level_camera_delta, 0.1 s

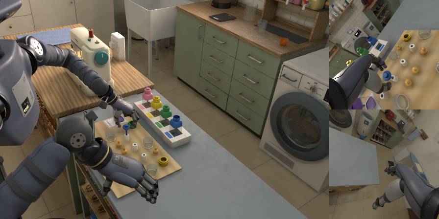R -65 608 514, 0 100 0, 100 0 6, 96, tips 15 -12 123, 21 106 124, 4 106 125, -13 107 122, -28 104 102. L -143 883 1136, 0 100 0, -100 0 -10, 45, tips 15 -17 124, 24 -77 125, 6 -76 125, -10 -40 66, -21 -39 60. Base. Camera 987, 2 57 82, 100 -4 0

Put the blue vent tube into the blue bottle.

R500500500 L499507501500500500493t500496500i500505500m500505500r500500500l501500500 B500500500
